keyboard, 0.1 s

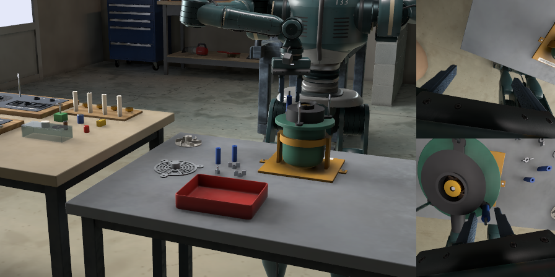R 246 399 1729, 0 100 0, -100 0 4, 36. L 684 289 1665, 0 100 0, -97 0 24, 110. Base. Camera 599, 0 29 96, 100 0 0

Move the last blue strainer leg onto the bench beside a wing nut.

R> x36
